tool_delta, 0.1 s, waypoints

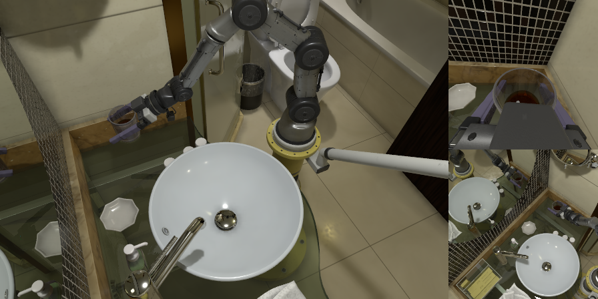R -324 704 629, -86 45 -23, -28 -5 96, 73. Camera 1670, 0 79 62, 100 0 0

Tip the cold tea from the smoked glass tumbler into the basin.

R502476485507501492495
